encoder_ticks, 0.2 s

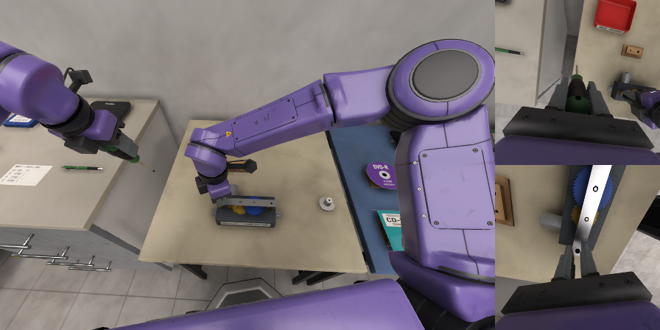R joints 127 9 62 108 102 74 137, 383 30 96, 0 0 -100, -97 -23 0, 16. L joints 153 60 51 119 83 94 11, 460 235 254, 30 -7 -95, -20 -98 0, 35. Torso joints 665. Base. Head -8 52. Camera 125 -11 574, 61 -9 -79, -15 -99 0
3494,2154,2749,3272,3211,2886,3602,16,3788,2732,2626,3405,2995,3120,2170,35,665,0,0,2048,1953,2640

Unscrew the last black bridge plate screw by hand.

3509,2146,2737,3273,3233,2870,3943,16,3788,2732,2626,3405,2995,3120,2170,25,665,0,0,2048,1953,2640
